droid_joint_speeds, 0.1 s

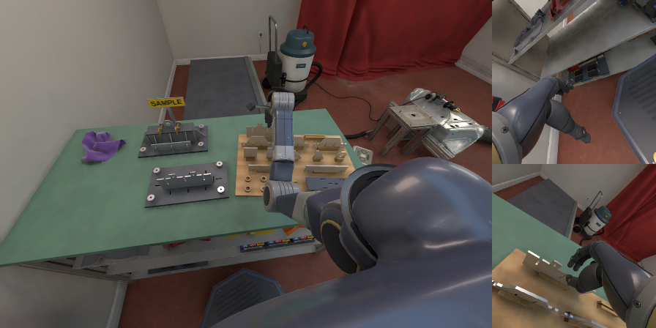R joints 11 41 19 73 -12 -69 -2, 621 -431 971, 10 -5 -99, 87 -48 11, 14, tips 15 32 124, 24 61 125, 6 61 125, -10 40 66, -21 39 59. L joints -26 -31 8 37 17 30 4, 91 271 523, 0 0 -100, -100 0 0, 96, tips 15 12 123, 21 -106 124, 4 -106 125, -13 -107 122, -28 -104 102. Torso joints 651. Base. Head -28 52. Camera 98 -35 1504, 54 -29 -79, -47 -88 0

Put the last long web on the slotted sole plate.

[0.00, -0.01, 0.00, -0.05, 0.00, 0.06, 0.01, 0.85, 0.000, 0.000, 0.000, 0.000, 0.000, 0.000, 0.000, 0.000, 0.000, 0.000, 0.000, 0.000, 0.000, 0.000, 0.000, 0.00, 0.00, 0.00, 0.00, 0.00, 0.00, 0.00, 0.00, 0.000, 0.000, 0.000, 0.000, 0.000, 0.000, 0.000, 0.000, 0.000, 0.000, 0.000, 0.000, 0.000, 0.000, 0.000, 0.000, 0.000, 0.000, 0.00, 0.00, 0.00]
